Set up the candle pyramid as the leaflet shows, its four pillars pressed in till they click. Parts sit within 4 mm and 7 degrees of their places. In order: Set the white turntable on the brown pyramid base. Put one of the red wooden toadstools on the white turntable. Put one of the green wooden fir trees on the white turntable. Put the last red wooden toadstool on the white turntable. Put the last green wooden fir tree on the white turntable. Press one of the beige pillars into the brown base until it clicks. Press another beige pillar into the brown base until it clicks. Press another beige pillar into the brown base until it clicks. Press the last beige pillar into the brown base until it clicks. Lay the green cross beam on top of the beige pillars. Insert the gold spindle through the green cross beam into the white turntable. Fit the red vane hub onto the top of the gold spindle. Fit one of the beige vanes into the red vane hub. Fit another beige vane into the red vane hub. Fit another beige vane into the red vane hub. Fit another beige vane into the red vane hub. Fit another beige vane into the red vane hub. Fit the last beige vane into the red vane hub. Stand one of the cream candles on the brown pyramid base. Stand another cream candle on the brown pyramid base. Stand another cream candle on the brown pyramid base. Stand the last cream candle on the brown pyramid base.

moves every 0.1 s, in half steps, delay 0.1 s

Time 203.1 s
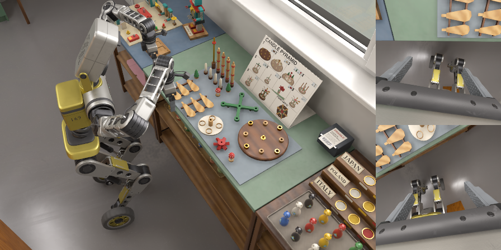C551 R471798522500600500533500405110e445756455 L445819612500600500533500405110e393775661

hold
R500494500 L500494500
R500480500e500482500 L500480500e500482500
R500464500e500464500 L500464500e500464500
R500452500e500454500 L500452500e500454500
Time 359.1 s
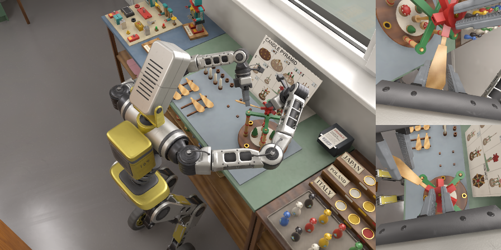C551 R582808522463582544577500564013e570785437 L558808522514582444506443418036e482785561

L503520491502480469500
L507518490501482473500
L511510491501490484500
L515504495500494494500
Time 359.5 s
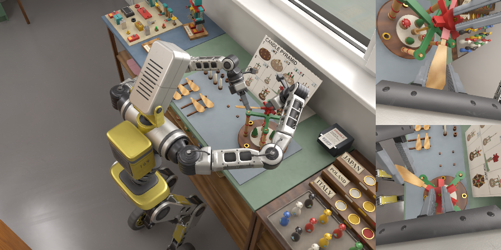C551 R582808522463582544577500564013e570785437 L559812520538577449506443418036e475792571

L514502488500484500500
L508502477500472500500
L505500472500466500500
L508500472500464500500
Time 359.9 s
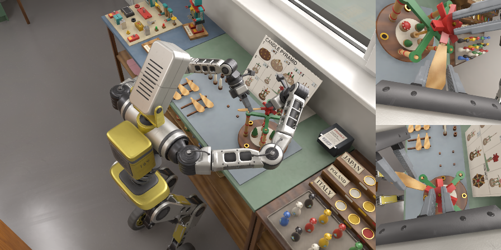C551 R582808522463582544577500564013e570785437 L561812517546577455517443420036e474792571

L509498473500464500500e507474496
L509498473500466500500
L511498474499466499500
L513500474499464499500
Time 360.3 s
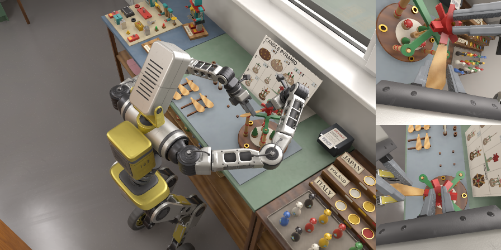C551 R582808522463582544577500564013e570785437 L563812511556577469538443427036e476788570

L518500475500464500500
L518500478500464500500
L519500480500464500500
L519500480500464500500
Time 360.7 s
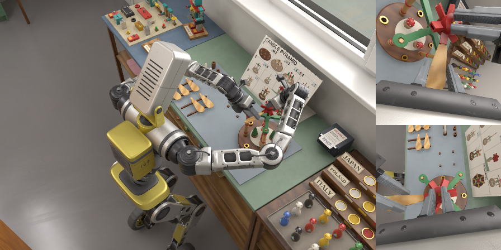C551 R582808522463582544577500564013e570785437 L567812506562577485556443440036e480784564

L521500481500464500500
L522500482499464499500
L524500484499464499500
L522500488500468500500e524484448
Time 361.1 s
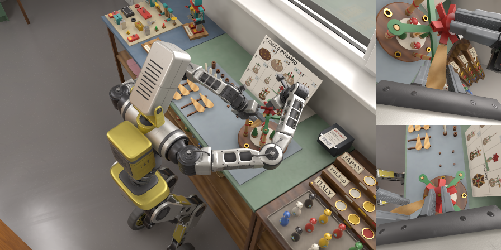C551 R582808522463582544577500564013e570785437 L571812502564577502570443457036e486781554

L515500495500480500500e515488467
L509500503e505496489
Le500498500
L502500504
